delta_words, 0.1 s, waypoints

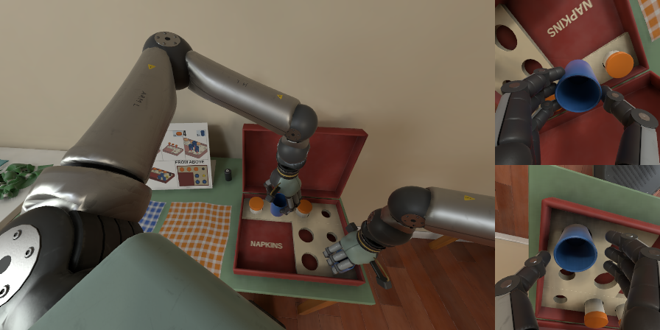R 302 600 174, 0 100 2, -97 0 -23, 73, tips 0 -46 145, 23 44 147, 0 44 146, -23 44 147. L 109 513 328, -1 100 0, -74 0 67, 52, tips 0 36 145, 23 -25 146, 0 -33 146, -23 -22 146. Base. Head 32 46. Camera 681, 0 72 70, 100 0 0

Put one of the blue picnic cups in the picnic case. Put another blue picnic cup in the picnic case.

R right 13 up 43 near 6 tipaway 0 open 1i500500500m500500500r500501500 L right 10 down 1 near 5 cw 1 close 14t500487497i500507498m500505499r500508498 B500499500 E499500
